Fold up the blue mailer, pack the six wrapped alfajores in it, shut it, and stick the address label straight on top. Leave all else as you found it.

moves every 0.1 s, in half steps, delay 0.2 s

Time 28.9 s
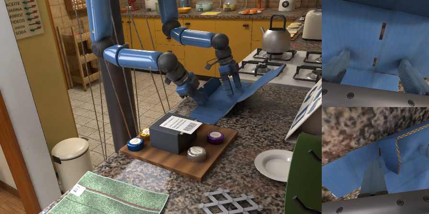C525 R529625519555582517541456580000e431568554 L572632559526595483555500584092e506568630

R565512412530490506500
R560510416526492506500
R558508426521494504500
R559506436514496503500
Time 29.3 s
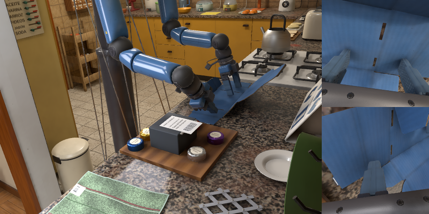C525 R540628504552578535538443573000e452567537 L572632559526595483555500584092e506568630

R567504442
R564506472
R547508517
R510512543496500503500
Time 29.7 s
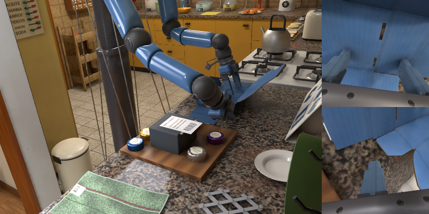C525 R553628489549574545536435567000e472556515 L572632559526595483555500584092e506568630

R462510544491502504500
R442496544487504504500
R449478552483504503500
R470472563483504503500
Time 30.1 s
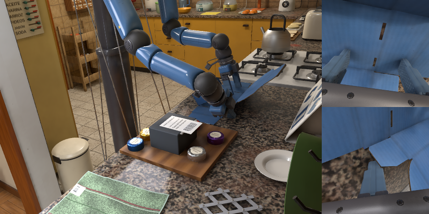C525 R553630496548577541538439570000e471559520 L572632559526595483555500584092e506568630

R492476568485504503500
R510482564485504503500
R522492554483504503500
R531500545483504503500
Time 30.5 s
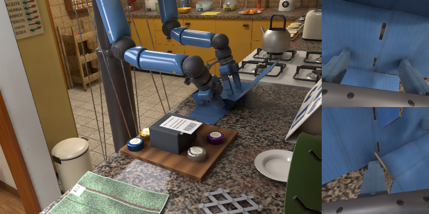C525 R547624510548583529542450576000e455566537 L572632559526595483555500584092e506568630

R537508537483504503500
R544518524485504503500
R547526513485504503500
R538522506487502503500
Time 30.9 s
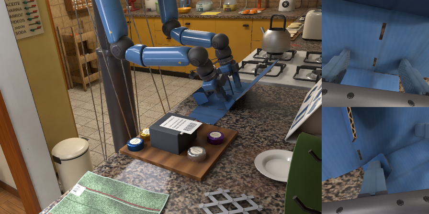C525 R554624519547587516545461580000e453567542 L572632559526595483555500584092e506568630

R520512501
hold
hold
R491494495504498500500
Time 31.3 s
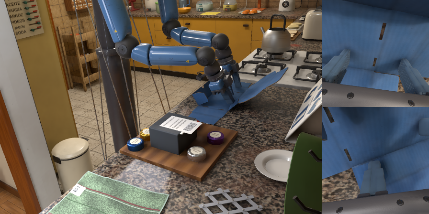C525 R560627520545589509547468582000e458566541 L572632559526595483555500584092e506568630

R471482492513496497500
R455478482518496496500
R454484468520496497500
R463494454519496498500
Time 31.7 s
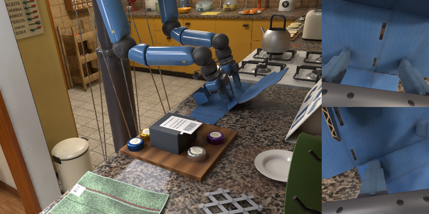C525 R556625520546588513545464582000e456567542 L572632559526595483555500584092e506568630

R474506442519496498500
R482498448511488501500
R487472469496474504500
R490458488482456504540
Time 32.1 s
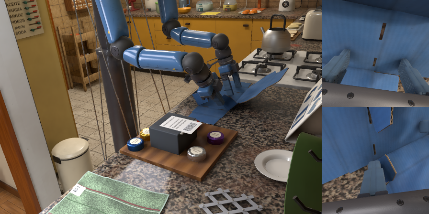C525 R546623509547583528541451577000e454567539 L572632559526595483555500584092e506568630

R492460498474440507540
R492468507471430508540
R494476517470428510540
R494484524469428509540
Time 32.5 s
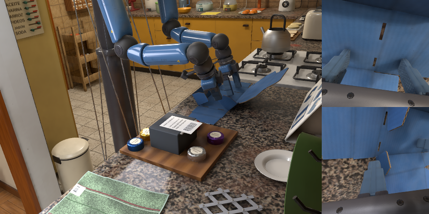C525 R544615507533589531511464593003e458565535 L572632559526595483555500584092e506568630

R494488529470430507540
R495492531471430508540
R496494529470428510538
R499496529471428508500
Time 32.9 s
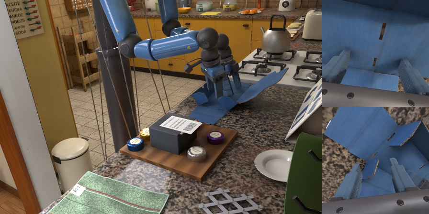C525 R542611512516596523467483593054e463564535 L572632559526595483555500584092e506568630

R499496529471430508500
R500496522477446506500
R502498510489474504500
R503502499
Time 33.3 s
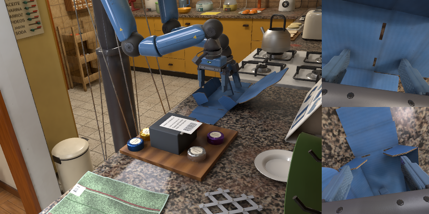C525 R540609520501600503420499560092e465564540 L572632559526595483555500584092e506568630

hold
hold
hold
R509518496
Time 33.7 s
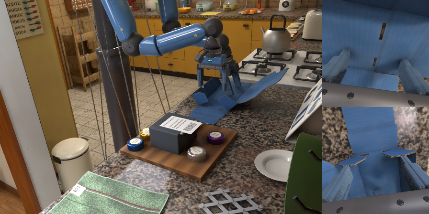C525 R540609520500600500416500554092e465565541 L572632559526595483555500584092e506568630

R515534492
R513538493
R506532496500500500495
R501522498
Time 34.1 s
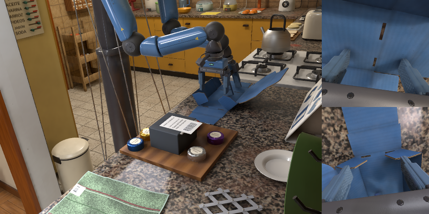C525 R542613519500600500416500555092e466564540 L572632559526595483555500584092e506568630

R497520501500500500481
R496522503
R496524503503500504463
R497524501
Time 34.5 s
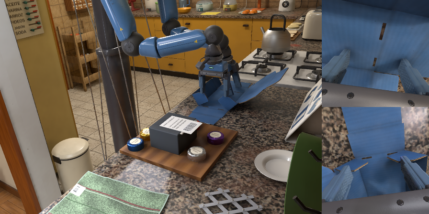C525 R542616519502600499416502555092e465564541 L572632559526595483555500584092e507568630

R498524499503500504475
R498526499
R500524500501500503484
R500526500 L503512499
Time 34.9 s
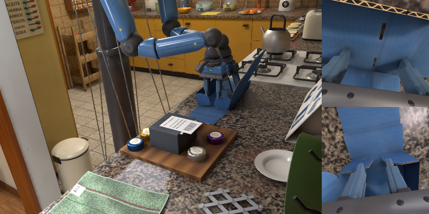C525 R541619520501600500416501555037e464565541 L572632559526595483555500584092e506568630

R500522500501500503494 L502498501501500503460
R500522500 L501468512499500506460
R500516500502500501500 L503436526495502511460
L503430547487504525500
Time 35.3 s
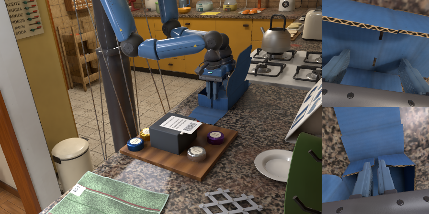C525 R541621520500600500416500555015e464565541 L572630559525595483555501583092e506568630

L508442564482506540500
L516470582480506548460
L516498593478506547460
L482518589478506547460
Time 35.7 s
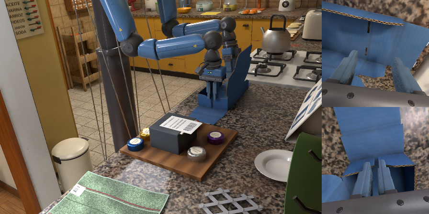C525 R541621520501600500416501555015e464565541 L573617571503596472555522580058e506568633

L444528579480506544460
L422532557487504529460
L419530531495502515500
L436524494499502506500
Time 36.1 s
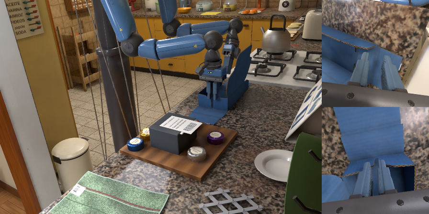C525 R541621520500600500416500555015e464565541 L566621590472586457546551572019e507568635

L459516470
L482508473
hold
hold
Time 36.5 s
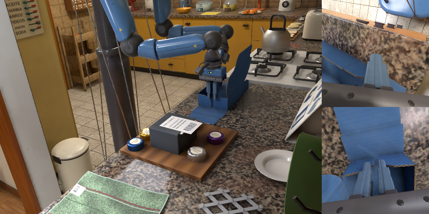C525 R541621520501600500416500555015e464565541 L553625588468584457545554571000e497568638

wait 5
L504502497
hold
hold
hold
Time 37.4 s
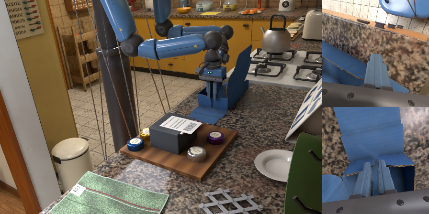C525 R541621520500600500416500555015e464565541 L553625588468584456545554571000e497568639

L518510487496498491500
L536520473495494484500
L544516466501496489500
L549508462508500497500
L542506456511502501500
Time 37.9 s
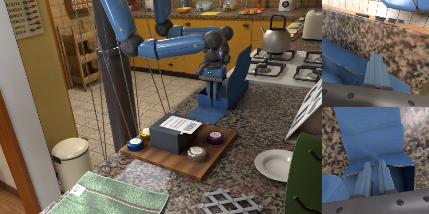C525 R541621520500600500416500555015e464565541 L555626586472585454546553571000e497568638

L532506451513502500500
L517504444513502500500
L503500441512502499500
L493500447511500501500
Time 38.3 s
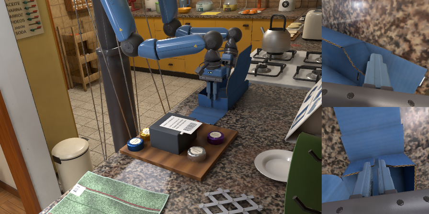C525 R541621520500600500416500555014e464565541 L565628576474588461548547574000e509568633

L487500455511500501500
L479500462511502501500
L470502467513502502500
L458502476513502502500
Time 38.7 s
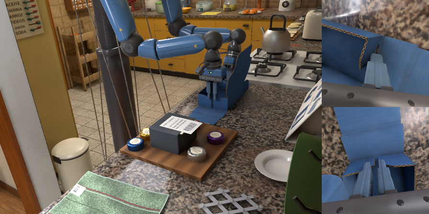C525 R541621520501600500416500555015e464565541 L564628566474591468548541577000e514567628

L453502487511502501500
L469502495
L490500497502500501500
hold
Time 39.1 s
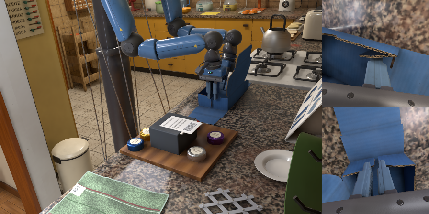C525 R541621520500600500416500555015e464565541 L555629560473594478550533580000e512567626

L507502499
L531502505493500501500
L555502510488498501500
L555500524487498500500
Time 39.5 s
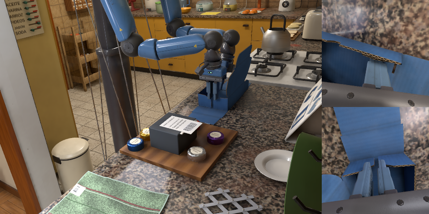C525 R541621520500600500416500555015e464565541 L554628560473594479550532580000e512567626

L544502538486498497500
L531502549487498498500
L526500551487498500500
L552498531479496498500
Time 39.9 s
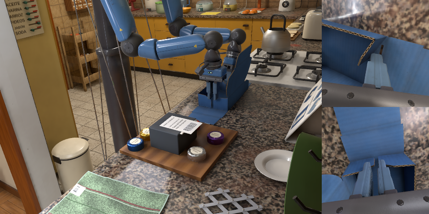C525 R541621520500600500416500555015e464565541 L563628564473592471549539578000e514567628

L585496505470494498500
L611494489462494496500
L619494482460494495500
L608496469475496496500
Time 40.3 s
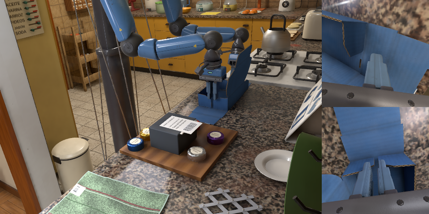C525 R541621520501600500416501555015e464565541 L575628573475585453547553571000e517566630

L583498457
L533502449
L482508455
L452510489504498496500
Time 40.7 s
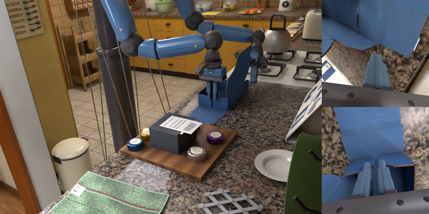C525 R541621520500600500416500555015e464565541 L598627567479575437547564560000e537559626

L441506524507496490500
L437504526509496487500
L438506511509496487500
L441506492511496488500
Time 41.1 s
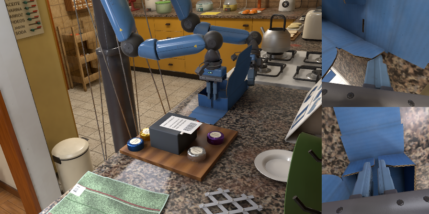C525 R541621520500600500416500555014e464565541 L590628564482577439548561563000e528563627

L444506478512496486500
L453504469510496485500
L463502463509496487500
L476502459509496487500
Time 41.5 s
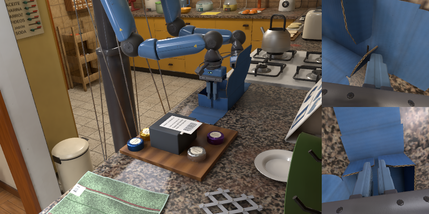C525 R541621520500600500416500555014e464565541 L576628564493583445552550569000e511567632

L487502455509498487500
L499500448509498487500
L512500446507496486500
L512500463505498491500
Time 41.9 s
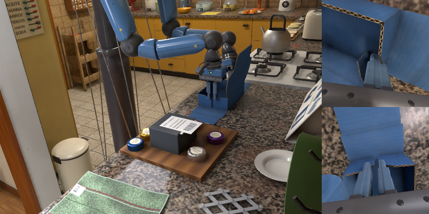C525 R541621520500600500416500555015e464565541 L570628555504587451555538574000e506568633

L506502488
hold
R498516499 L503502504499500502500
L496502525495502506500
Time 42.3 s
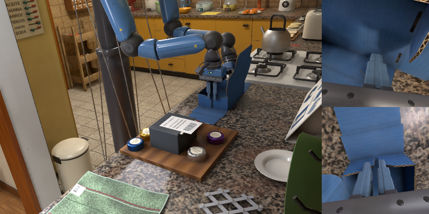C525 R541621520501600500416500555015e464565541 L571628548511589455556532576000e508567629

L493502550491504513500
L502502557489504517500
L519502550489504517500
L536502545491504518500
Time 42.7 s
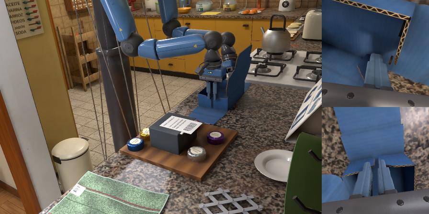C525 R541621520501600500416500555015e464565541 L570628554506587452556537574000e506568633

L548500542495504513540
L547498549515500497540
L535492556538494479540
L518478554548492471540
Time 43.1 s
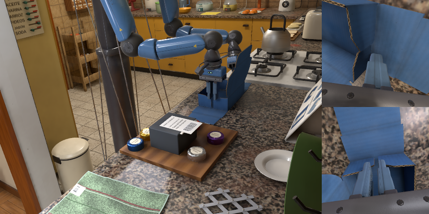C525 R541621520501600500416501555015e464565541 L575628564495584446553548570000e510567632

L509470549548492471540
L503494533539494477540
L502524514525496486540
L501526503513498493527
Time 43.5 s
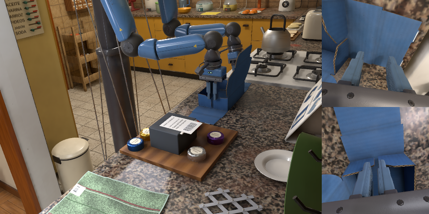C525 R541621520501600500416501555015e464565541 L581624577512596474555515582051e506568634

hold
hold
hold
hold
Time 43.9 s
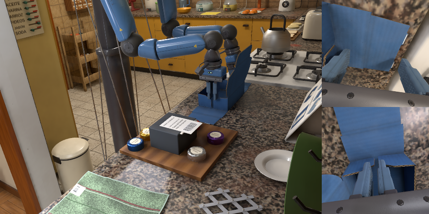C525 R541621520500600500416500555015e464565541 L581627579519597485554502584092e505568634

L503516499
L503530499500500500496
L502530496
L502522496
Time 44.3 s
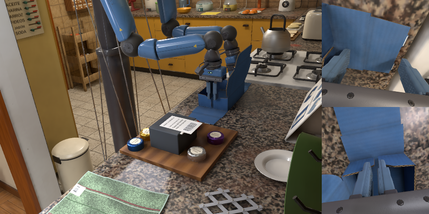C525 R541621520501600500416501555015e464565541 L581630579519597485554502584092e505568634

L503512499
L504510502503500499496
hold
L504510502503500499496
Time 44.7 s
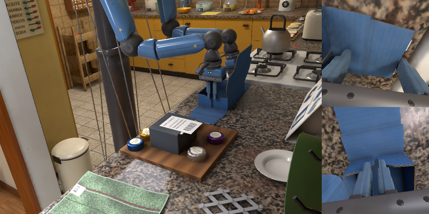C525 R541621520501600500416501555015e464565541 L581632579519597484555503584087e506568634

hold
L503512499503500499496
L503518499
L504524497505500498496
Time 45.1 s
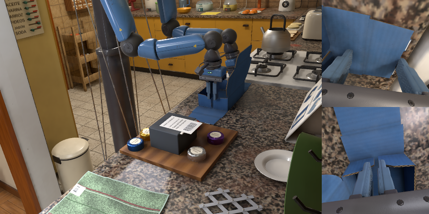C525 R541621520501600500416501555015e464565541 L581632579519597484554503584084e506568634

L504518497516500490500
L502512496529500483500
L502508496536500478500
L503508495540500475500
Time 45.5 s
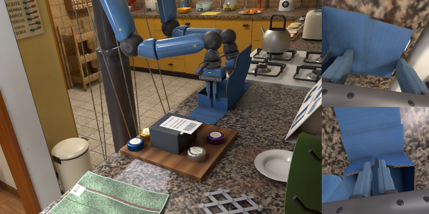C525 R541621520501600500416501555015e464565541 L581631579523597490554496584082e506568633

L501508494540500475506
L499508493538500474506
L499510493537500476506
L498510490536500478506
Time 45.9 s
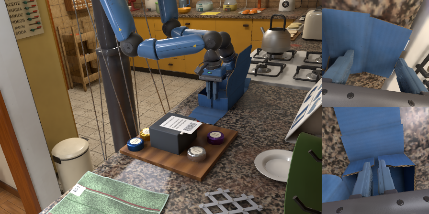C525 R541621520501600500416501555015e464565541 L581628578539591516551464579079e507568630

L496510489536500478506
L495508488532502481510
L497502492519502489508
L501496498
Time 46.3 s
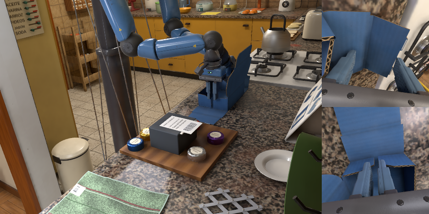C525 R541621520501600500416501555015e464565541 L579626576552577536543440567072e509566622

L498502495499500502500
hold
L498504495
hold
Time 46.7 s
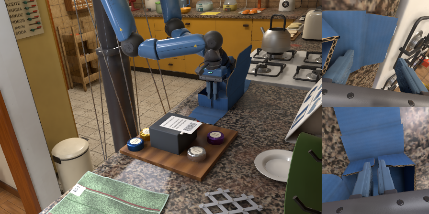C525 R541621520500600500416501555015e464565541 L579624576556571542540432561079e510566619

hold
hold
L509508505470500519460
L519510512441500533460
L525506517430500536460
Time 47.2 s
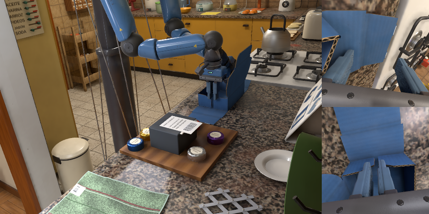C525 R541621520501600500416501555015e464565541 L579624576556571542540432561079e510566619

L526500520430502536500
L525496517430502536500
L524494514432500537461
L524492514432500537500
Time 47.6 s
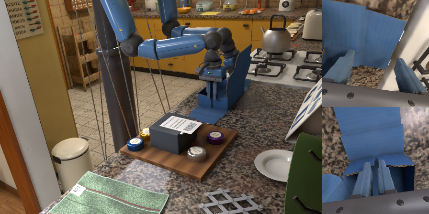C525 R541621520501600500416501555015e464565541 L584625579534594501552480583069e505568633

L523492512436500533500
L514514503455500522500
L503536490478500511500
L495526484494500504500
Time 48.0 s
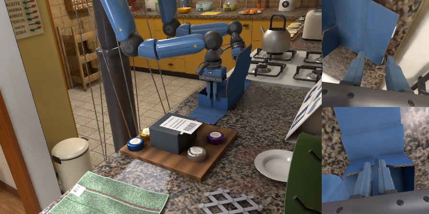C525 R541621520501600500416501555015e464565541 L588623583509588453550537578040e508568635

L491500482
L489486478
L486482475
L484476469
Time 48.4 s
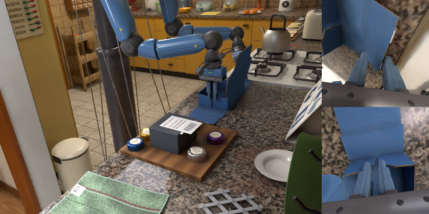C525 R541621520500600500416500555015e464565541 L588627582505583444548547574031e509568635

L480470465
L477456461
L476446459
L471448452
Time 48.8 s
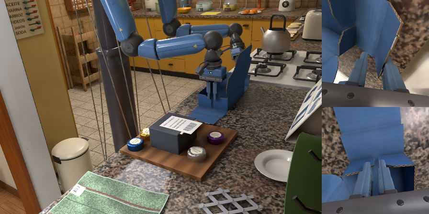C525 R541621520501600500416501555015e464565541 L584621576505583445548547574030e507568635

L466456443
L463470436
L466482443497500501500
L497486487494500504500
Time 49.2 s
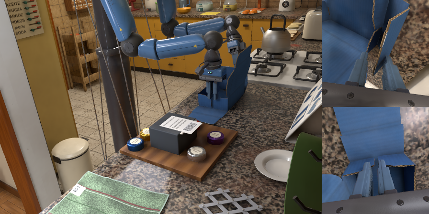C525 R541621520501600500416501555015e464565541 L578610566505583445548546574030e505568635

L531486540489500508500
L554488575486500511500
L563498588486500511500
L566520592487500509500
